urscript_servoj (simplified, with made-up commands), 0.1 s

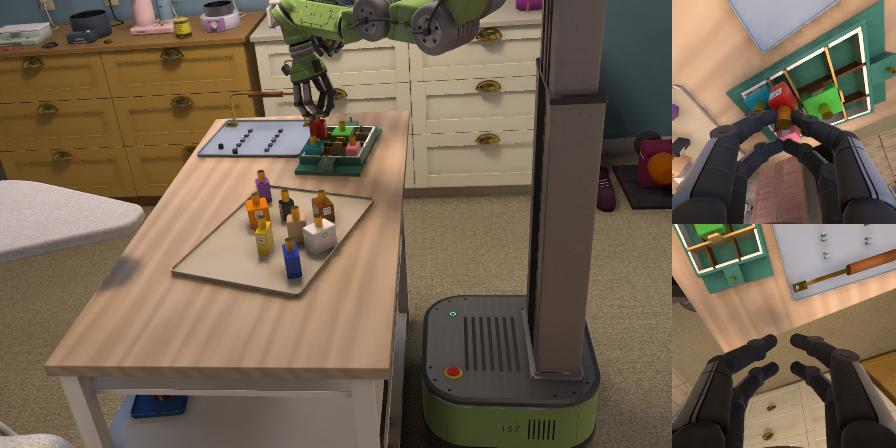R joints 27 -6 83 35 60 -147 53, 483 -402 206, 0 0 -100, 94 -34 -1, 14, tips 18 -15 146, 18 15 147, -18 15 146, -18 -15 146. L joints -38 30 49 12 50 -134 142, 470 -114 127, -21 15 -97, -60 -80 0, 11, tips 18 13 146, 18 -14 147, -18 -6 143, -18 6 144. Torso joints 730. Base. Camera 136 1559 768, 17 -85 -49, -99 -14 -9
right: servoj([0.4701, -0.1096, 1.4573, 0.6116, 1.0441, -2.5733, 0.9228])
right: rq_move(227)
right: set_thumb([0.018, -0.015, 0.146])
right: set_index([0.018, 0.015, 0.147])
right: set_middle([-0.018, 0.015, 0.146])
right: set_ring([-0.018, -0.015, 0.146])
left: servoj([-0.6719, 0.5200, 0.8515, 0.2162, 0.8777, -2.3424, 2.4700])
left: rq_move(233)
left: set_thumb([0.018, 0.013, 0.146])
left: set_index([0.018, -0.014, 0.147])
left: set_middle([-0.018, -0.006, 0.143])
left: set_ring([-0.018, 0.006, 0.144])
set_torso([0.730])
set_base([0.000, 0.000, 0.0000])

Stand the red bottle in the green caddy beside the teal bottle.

right: servoj([0.4702, -0.1084, 1.4563, 0.6112, 1.0439, -2.5730, 0.9225])
right: set_thumb([0.018, -0.014, 0.146])
right: set_middle([-0.018, 0.014, 0.147])
left: servoj([-0.6722, 0.5064, 0.8642, 0.2229, 0.8750, -2.3419, 2.4700])
left: rq_move(255)
left: set_thumb([0.018, 0.007, 0.144])
left: set_index([0.018, -0.005, 0.144])
left: set_middle([-0.018, -0.007, 0.143])
left: set_ring([-0.018, 0.006, 0.143])
set_base([0.000, 0.000, -0.0002])
